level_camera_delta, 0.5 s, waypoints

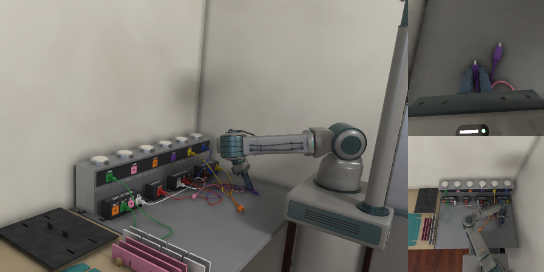R 258 557 1491, 46 87 -17, -33 0 -94, 12. Camera 573, 2 22 98, 100 -8 0

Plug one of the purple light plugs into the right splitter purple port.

R494467503499480501488
